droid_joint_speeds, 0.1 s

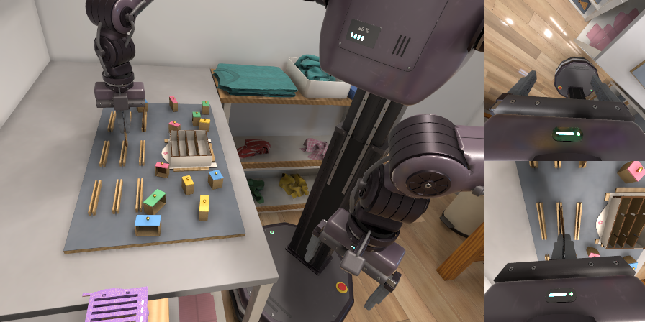R joints 93 70 -116 88 -67 1 48, 452 -443 109, 0 0 -100, -87 50 0, 2. L joints 82 46 -103 110 -74 -12 153, 407 177 111, 0 0 -100, 0 -100 0, 110. Torso joints 807. Base. Camera 771 192 564, -63 -47 -62, -67 73 14

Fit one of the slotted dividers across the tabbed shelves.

[0.05, 0.30, -0.04, 0.76, -0.03, -0.29, -1.09, 1.00, 0.00, 0.01, 0.00, 0.01, 0.00, 0.00, 0.00, 0.00, 0.000, 0.000, 0.000, 0.00]
